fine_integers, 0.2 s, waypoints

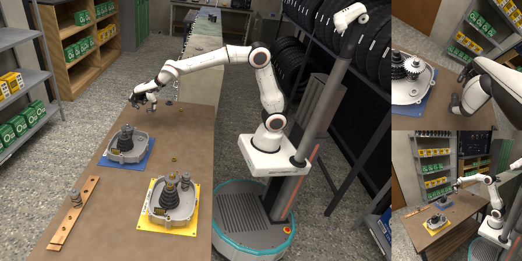R 746 -155 141, 4 -2 -100, 90 -42 5, 21, tips 24 37 155, 24 97 157, 9 62 106, -14 57 94, -30 56 84. Base. Camera 703 1017 839, -18 -80 -57, -98 15 10
74563,-15530,14114,26179,16646,358,2108,2394,3677,15486,2370,9678,15676,920,6154,10554,-1392,5724,9369,-3031,5617,8372,0,0,0

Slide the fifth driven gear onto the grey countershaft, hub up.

72166,-19978,13022,26183,16649,346,2106,2406,3633,15498,2312,9670,15662,920,6159,10574,-1410,5755,9339,-3048,5532,8416,-7,-3,-1
